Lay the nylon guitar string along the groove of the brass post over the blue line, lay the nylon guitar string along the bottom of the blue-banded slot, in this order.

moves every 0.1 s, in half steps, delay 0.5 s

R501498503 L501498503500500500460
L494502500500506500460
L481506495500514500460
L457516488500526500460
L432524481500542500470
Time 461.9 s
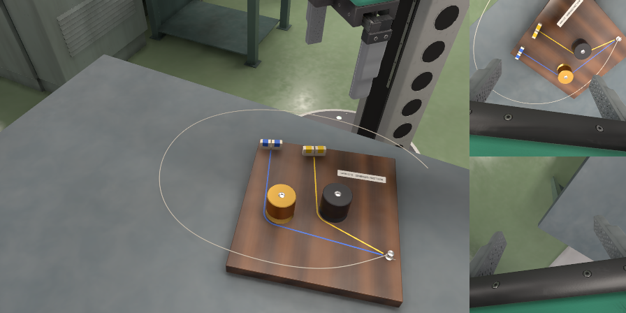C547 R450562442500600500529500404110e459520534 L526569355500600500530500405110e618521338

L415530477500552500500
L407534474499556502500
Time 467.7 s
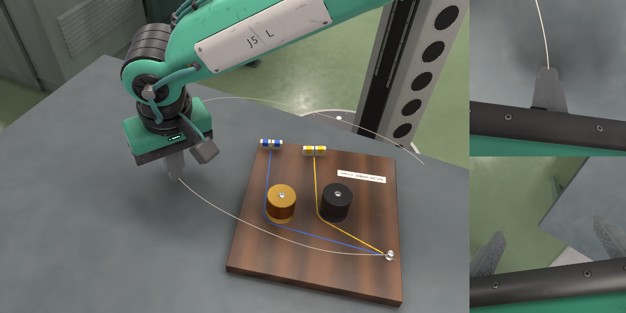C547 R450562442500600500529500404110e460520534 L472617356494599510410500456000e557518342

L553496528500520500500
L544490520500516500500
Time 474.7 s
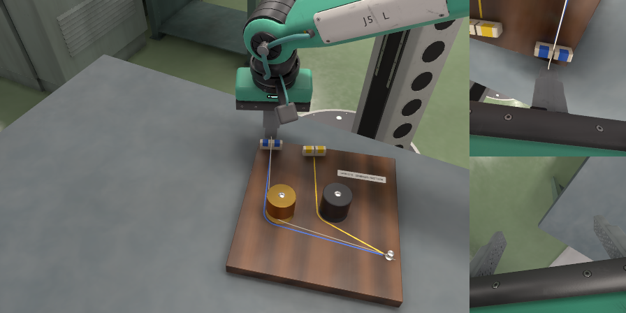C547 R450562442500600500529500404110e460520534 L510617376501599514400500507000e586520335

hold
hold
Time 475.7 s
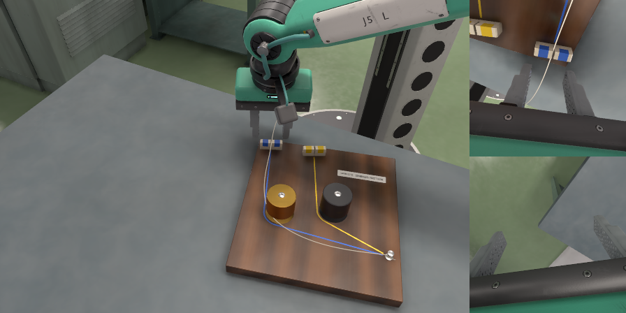C547 R450562442500600500529500404110e460520534 L510618376501599514400500507050e585520335

L488428453491500501500
L485438437492500499500
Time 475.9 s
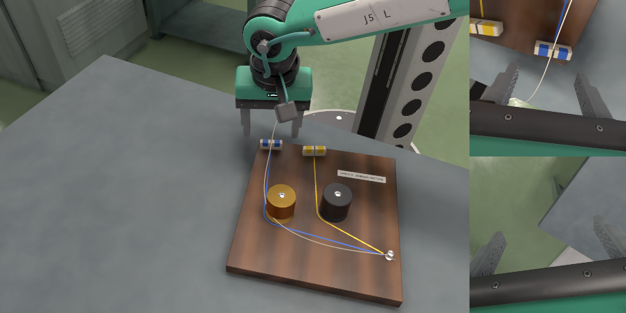C547 R450562442500600500529500404110e460520534 L510616376501599514400500507070e586520335

L484448428492500499500
L480458420492500499500
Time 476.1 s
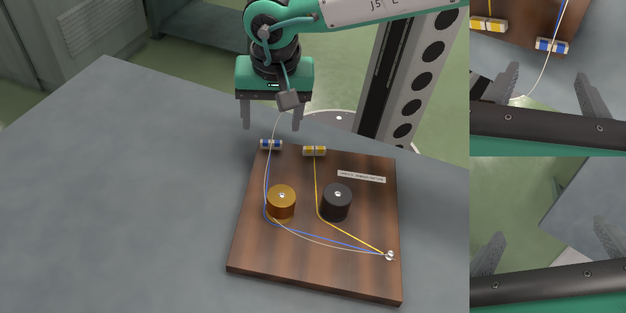C547 R450562442500600500529500404110e460520534 L509610374500599512400500507070e588519335

L479468418491500501500
L481476425
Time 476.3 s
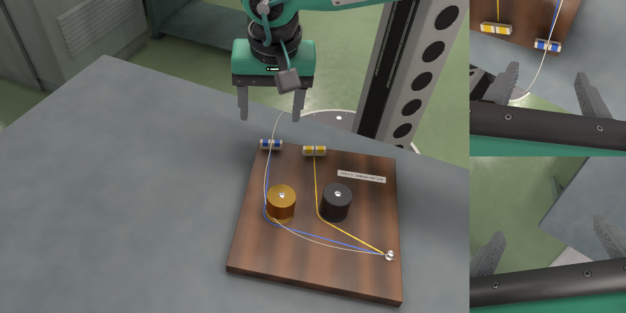C547 R450562442500600500529500404110e460520534 L508602370500600509400499507070e591517336

L486484435494500500500
L490490453
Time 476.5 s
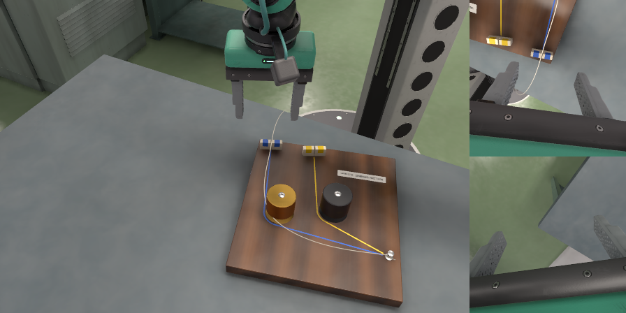C547 R450562442500600500529500404110e460520534 L506596363500600506400500507070e593516336

L493494472
L498494489
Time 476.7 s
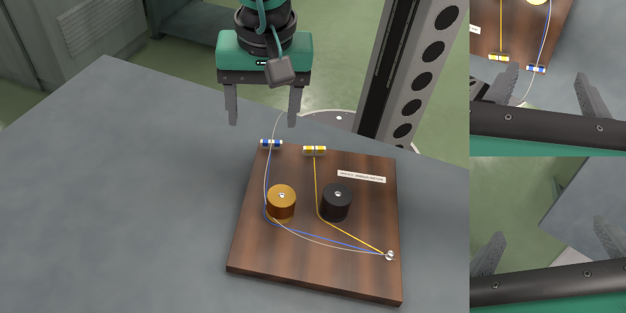C547 R450562442500600500529500404110e460520534 L504592354500600503400500506070e594515337

L501496498
hold
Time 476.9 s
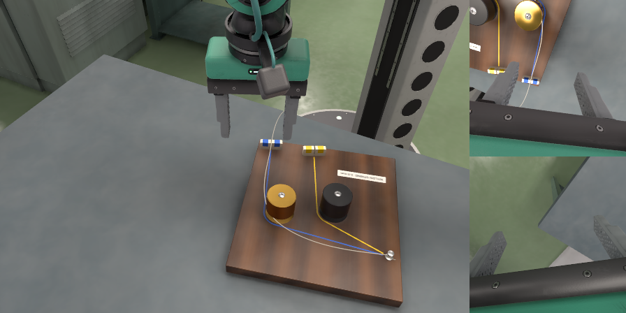C547 R450562442500600500529500404110e460520534 L502590346500600502400500506070e593515337

hold
hold
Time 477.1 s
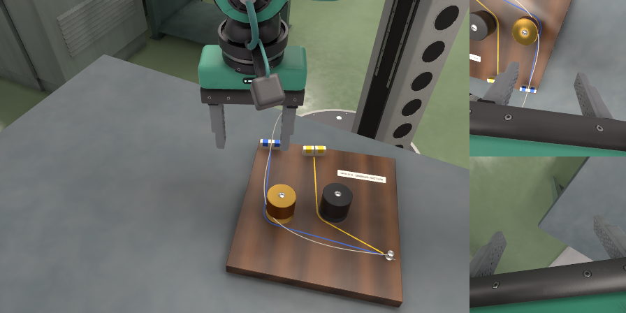C547 R450562442500600500529500404110e460520534 L500589341500600500400500506070e592514337

hold
hold
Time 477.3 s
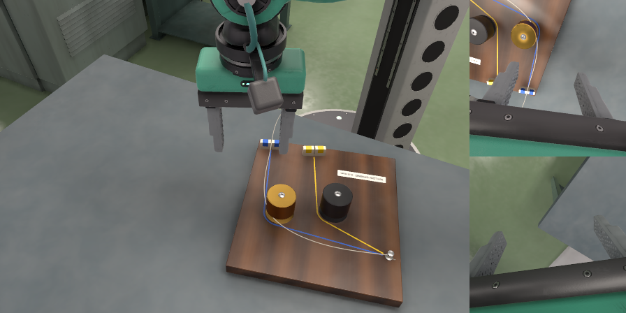C547 R450562442500600500529500404110e460520534 L500589340500600500400500507070e592514337

hold
hold
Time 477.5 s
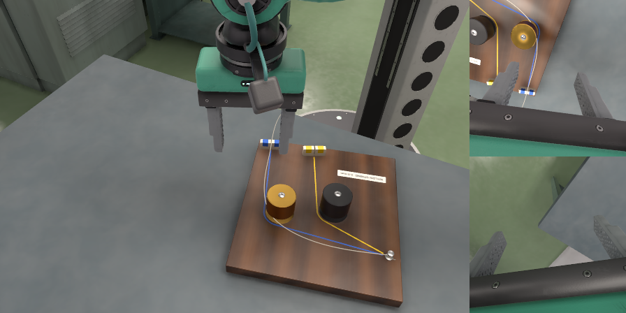C547 R450562442500600500529500404110e460520534 L500589340500600500400500507070e592514337

hold
hold
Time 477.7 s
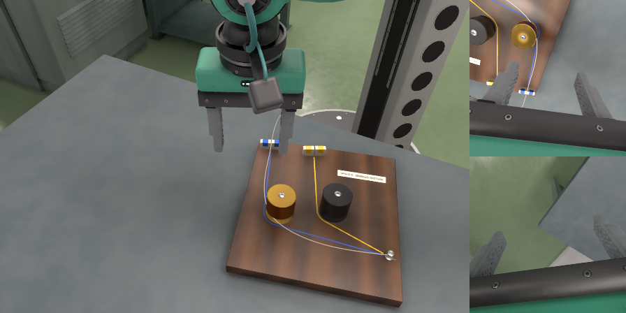C547 R450562442500600500529500404110e460520534 L500589340500600500400500506070e592514337

hold
hold
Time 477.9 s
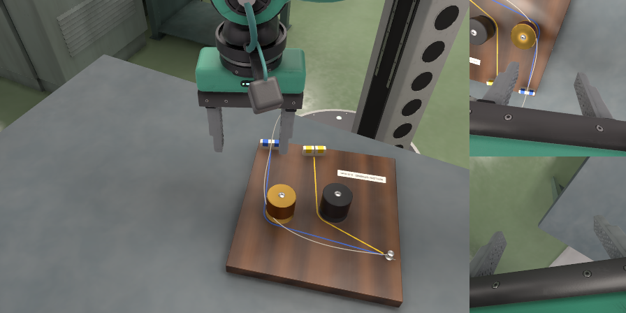C547 R450562442500600500529500404110e460520534 L500589340500600500400500506070e592514337

hold
hold
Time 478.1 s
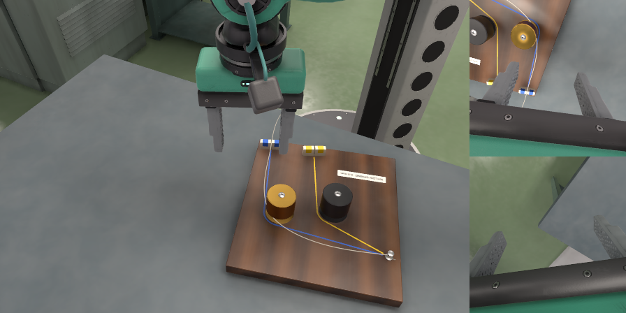C547 R450562442500600500529500404110e460520534 L500589340500600500400500506070e592514337

hold
hold
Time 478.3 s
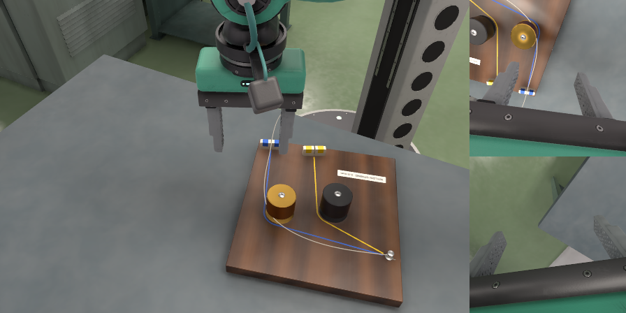C547 R450562442500600500529500404110e460520534 L500589340500600500400500506070e592514337

hold
hold
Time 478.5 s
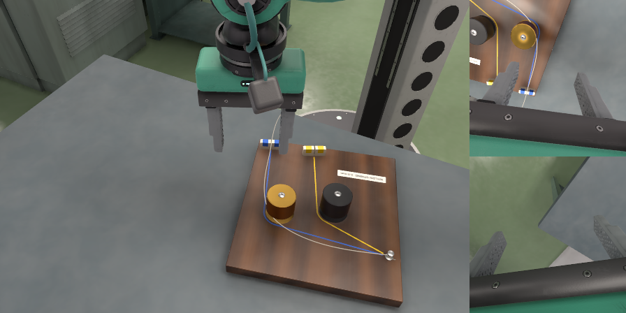C547 R450562442500600500529500404110e460520534 L500589340500600500400500506070e592514337

hold
hold
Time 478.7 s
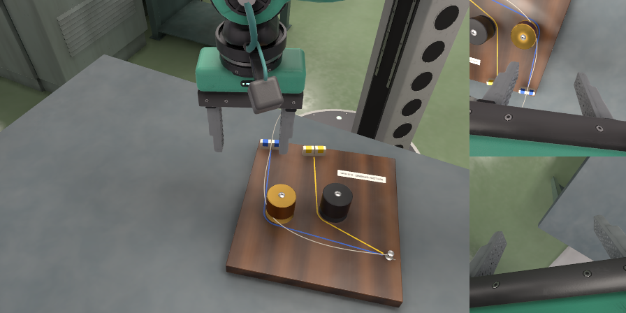C547 R450562442500600500529500404110e460520534 L500589340500600500400500506070e592514337

hold
hold
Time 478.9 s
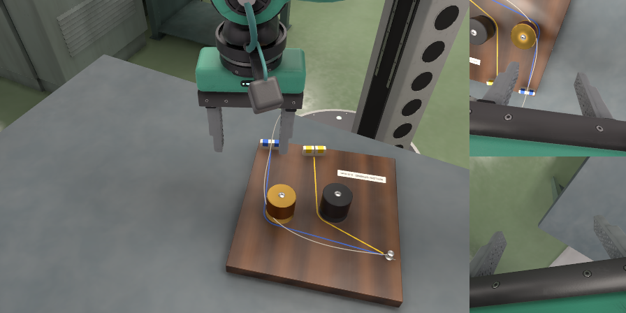C547 R450562442500600500529500404110e460520534 L500589340500600500400500506070e592514337

done
